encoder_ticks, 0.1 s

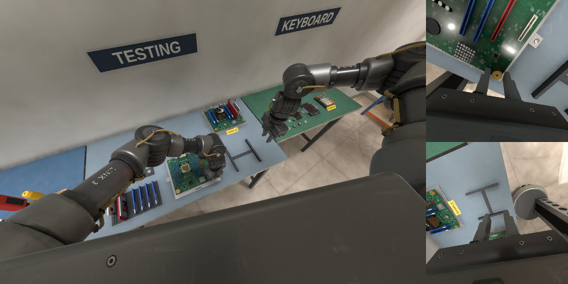R joints 95 50 -112 117 -72 -5 58, 442 -339 268, 0 0 -100, -99 -13 0, 28. L joints 63 -17 -118 62 -61 -14 21, 391 -81 44, 0 0 -100, 49 -87 0, 28. Torso joints 931. Base. Camera 119 -15 813, 53 -11 -84, -20 -98 0
3130,2620,770,3381,1229,1987,2707,28,2766,1853,707,2757,1350,1886,2293,28,931,0,0,2048

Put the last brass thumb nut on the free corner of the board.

3130,2620,770,3382,1229,1986,2707,28,2773,1859,715,2774,1341,1883,2306,28,931,0,0,2048
